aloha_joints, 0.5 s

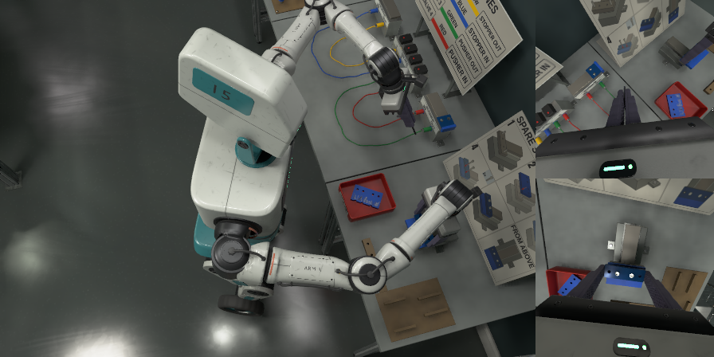R joints 84 1 -80 54 -101 94 28, 555 -1 93, -1 0 -100, 41 -91 0, 91. L joints 84 73 -70 127 -103 81 43, 469 283 201, 47 -9 -88, -18 -98 0, 4. Torso joints 392. Base. Camera 205 -489 1432, -9 39 -92, 99 17 -3
[1.460, 1.273, -1.217, 2.210, -1.789, 1.417, 0.748, 0.03, 1.458, 0.017, -1.402, 0.950, -1.756, 1.643, 0.496, 0.71, 0.392, 0.000, 0.000, 0.000]

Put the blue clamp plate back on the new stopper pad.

[1.460, 1.273, -1.217, 2.211, -1.789, 1.417, 0.748, 0.00, 1.456, 0.027, -1.403, 0.955, -1.756, 1.640, 0.492, 0.63, 0.392, 0.000, 0.000, 0.000]
